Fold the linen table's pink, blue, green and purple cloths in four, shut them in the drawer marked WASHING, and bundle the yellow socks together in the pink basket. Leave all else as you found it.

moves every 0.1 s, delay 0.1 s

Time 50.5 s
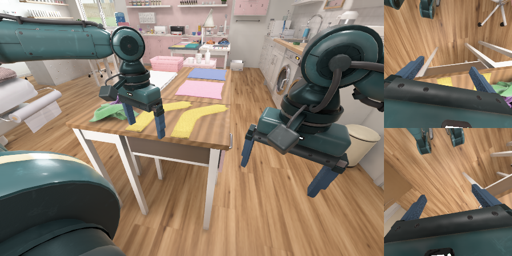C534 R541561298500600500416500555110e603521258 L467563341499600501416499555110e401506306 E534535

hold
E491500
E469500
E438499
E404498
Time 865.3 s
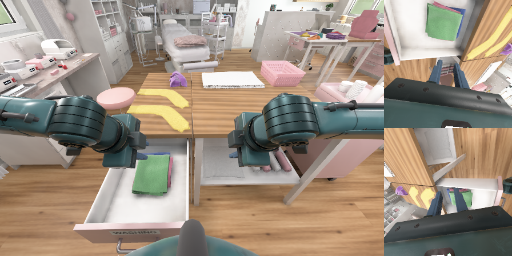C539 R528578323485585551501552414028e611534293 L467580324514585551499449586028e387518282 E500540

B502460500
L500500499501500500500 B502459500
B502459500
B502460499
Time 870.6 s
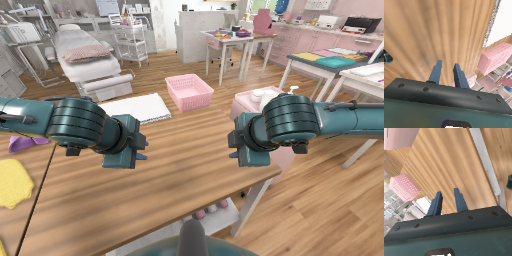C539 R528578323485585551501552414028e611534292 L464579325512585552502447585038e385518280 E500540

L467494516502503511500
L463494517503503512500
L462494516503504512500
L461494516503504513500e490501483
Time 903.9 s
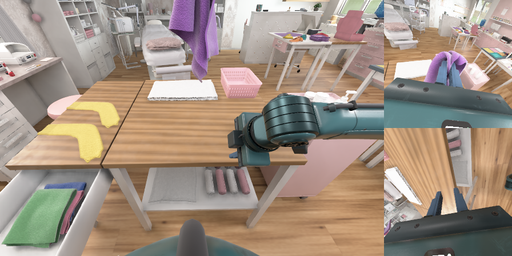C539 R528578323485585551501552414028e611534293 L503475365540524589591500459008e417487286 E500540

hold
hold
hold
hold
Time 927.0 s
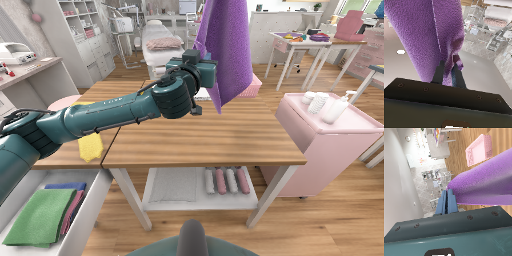C539 R521476372524530592501595469003e572486292 L509528366530491595405500530028e419551307 E500540

hold
hold
hold
hold
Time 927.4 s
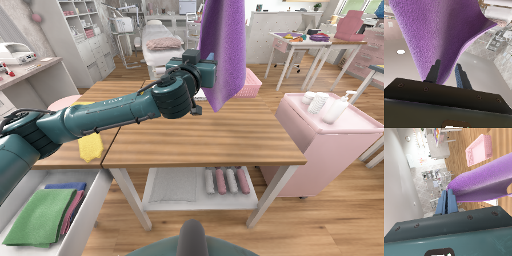C539 R521476372524530592501595469003e572486292 L509528366530491595405500530036e419551307 E500540

hold
hold
hold
hold
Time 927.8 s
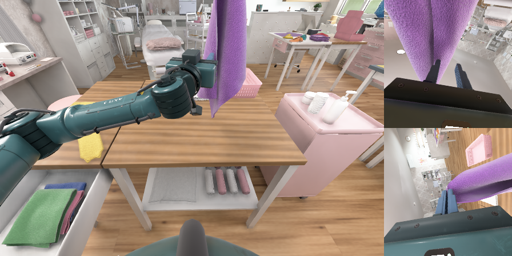C539 R521476372524530592501595469003e572486292 L509528366530491595405500530036e419551307 E500540

hold
hold
hold
L499500496
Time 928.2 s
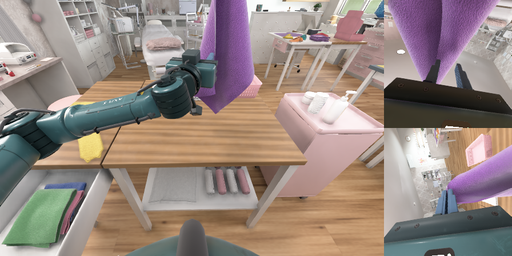C539 R521476372524530592501595469003e572486292 L509528366530491595405500530036e419551307 E500540

L497501490
L494504485
L493507482
R500500500500501500500 L494510482500500499500e492507496
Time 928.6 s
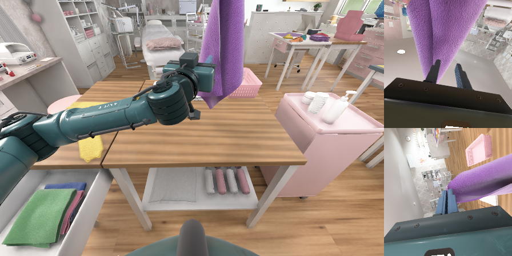C539 R521476372524530592501595469003e572486292 L507530360530491595405500530036e417553306 E500540

L496512484501501499500e494506496
L497515487504501499500
L498517489505501498500
L500519492505502498500
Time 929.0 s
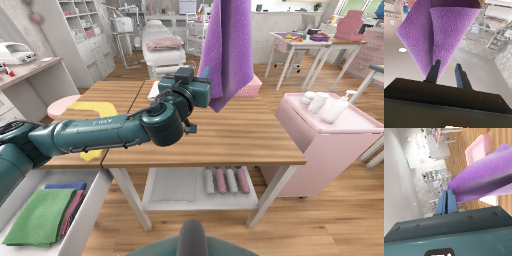C539 R521475372525530592500595469003e571486292 L505536354531486594405500531036e414558303 E500540

L500519494505502498500
L499515497504501499500
L500511498503500499500
Le499502499
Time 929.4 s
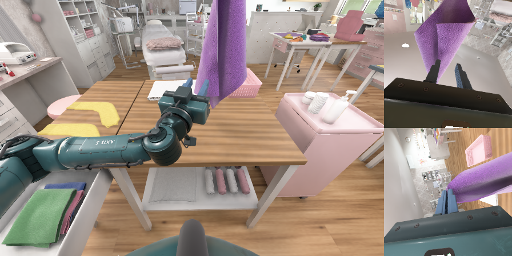C539 R521475372525530592500595469003e571486292 L505542352532480592406500533036e413564301 E500540

hold
hold
L500501500
hold
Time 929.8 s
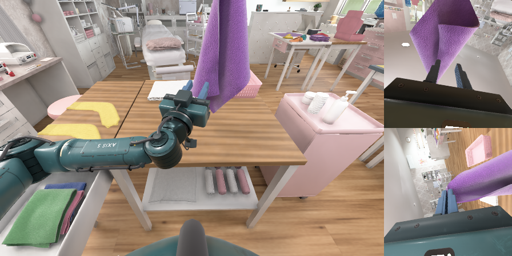C539 R521476372525530592500595469003e571486292 L505543352532480592406500533036e413564301 E500540

L500500500
hold
hold
hold
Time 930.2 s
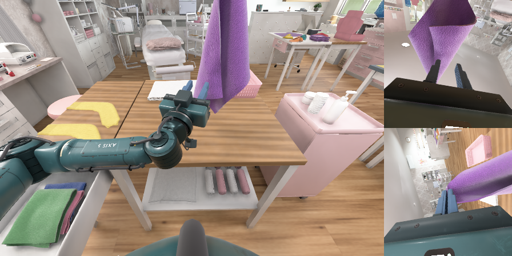C539 R521476372525530592500595469003e571486292 L505543352532480592406501533036e413564301 E500540

hold
hold
hold
hold
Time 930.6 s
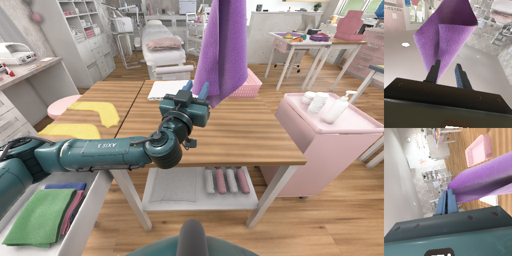C539 R521476372525530592500595469003e571486292 L505543352532480592406501533036e413564301 E500540

hold
hold
hold
hold
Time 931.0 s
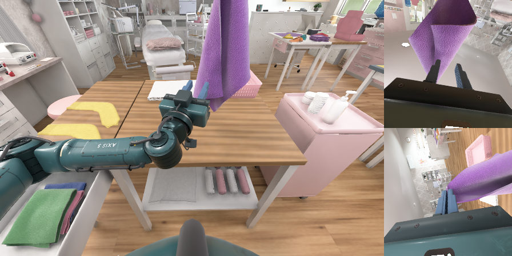C539 R521476372525530592500595469003e571486292 L505543352532480592406501533036e413564301 E500540

hold
hold
hold
hold
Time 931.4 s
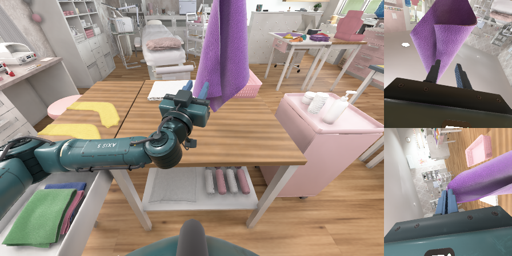C539 R521476372525530592500595469003e571486292 L505543352532480592406501533036e413564301 E500540

hold
hold
hold
hold
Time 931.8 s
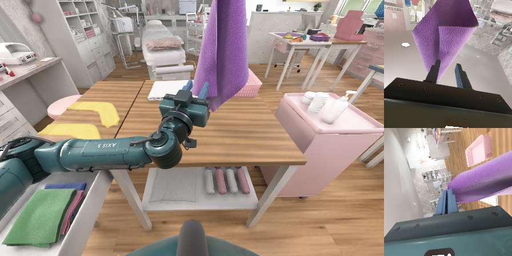C539 R521476372525530592500595469003e571486292 L505543352532480592406501533036e413564301 E500540

hold
hold
hold
hold
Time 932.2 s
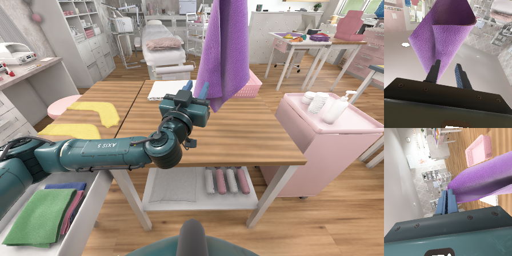C539 R521476372525530592500595469003e571486292 L505543352532480592406501533036e413564301 E500540

hold
hold
hold
hold
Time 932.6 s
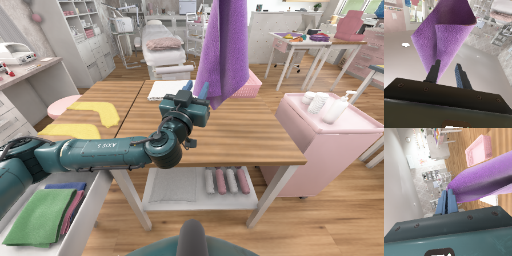C539 R521476372525530592500595469003e571486292 L505543352532480592406501533036e413564301 E500540

hold
hold
hold
hold
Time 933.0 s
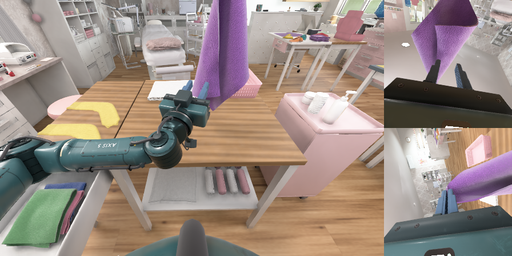C539 R521476372525530592500595469003e571486292 L505543352532480592406501533036e413564301 E500540

hold
hold
hold
hold
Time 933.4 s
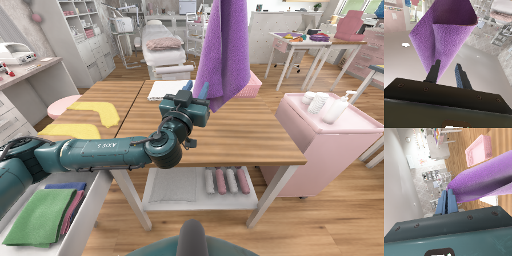C539 R521476372525530592500595469003e571486292 L505543352532480592406501533036e413564301 E500540

hold
hold
hold
hold
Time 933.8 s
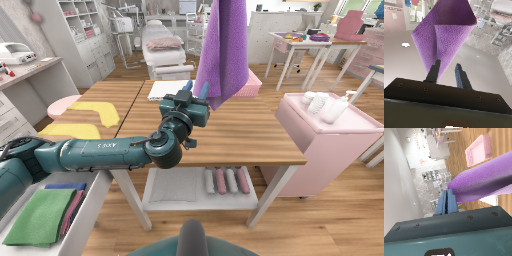C539 R521476372525530592500595469003e571486292 L505543352532480592406501533036e413564301 E500540

hold
hold
hold
hold
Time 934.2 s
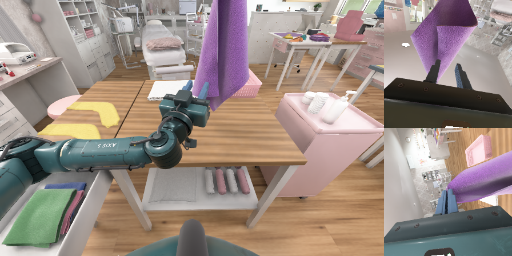C539 R521476372525530592500595469003e571486292 L505543352532480592406501533036e413564301 E500540

hold
hold
hold
hold
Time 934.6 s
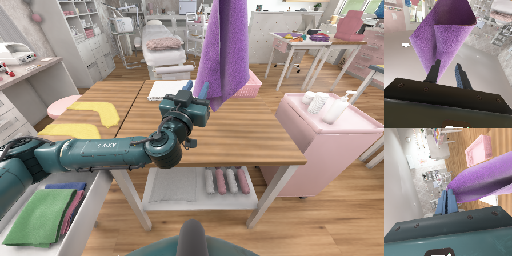C539 R521476372525530592500595469003e571486292 L505543352532480592406501533036e413564301 E500540

hold
hold
hold
hold
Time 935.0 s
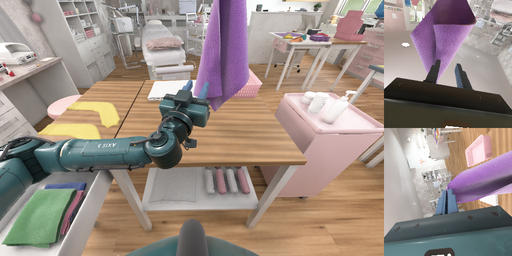C539 R521476372525530592500595469003e571486292 L505543352532480592406501533036e413564301 E500540

hold
hold
hold
hold
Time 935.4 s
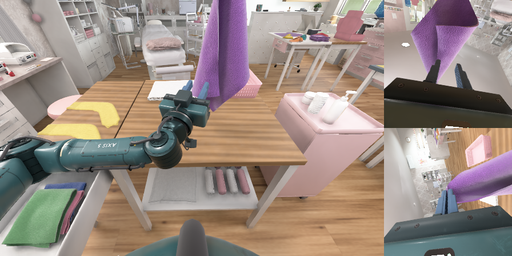C539 R521476372525530592500595469003e571486292 L505543352532480592406501533036e413564301 E500540

hold
hold
hold
hold
